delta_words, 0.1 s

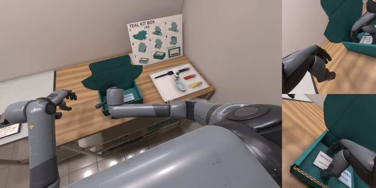R -168 621 359, -1 100 0, -37 0 93, 66, tips 17 5 124, 27 88 125, 6 88 124, -13 40 66. L -369 535 292, 0 99 15, -8 15 -99, 40, tips 17 -19 123, 26 -75 125, 6 -75 124, -15 -75 121. Base. Camera 1497, 0 84 55, 100 0 0

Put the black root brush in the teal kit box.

R right 1 up 14 open 1t500500500i500500500m500500500r500500500 L right 0 open 1t500499500i500500500m500500500r500500500 B500500500
